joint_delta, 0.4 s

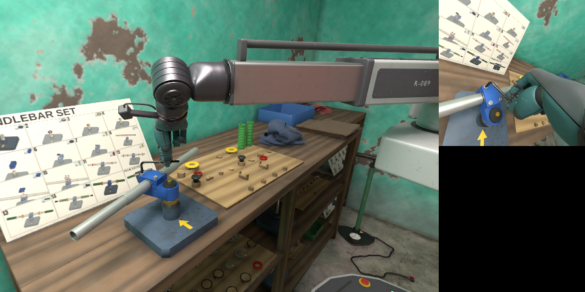R joints -73 91 255 -37 -92 90, 379 679 174, 0 -2 -100, 95 -31 1, 1, tips 14 41 122, 23 58 122, 6 55 122, -8 28 64, -17 31 56. Torso joints 687. Base. Camera -169 892 433, 78 -52 -36, -55 -83 2

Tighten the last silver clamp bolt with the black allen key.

R492500535517409616499t500511496i500497500m499490495r500500500l500500501
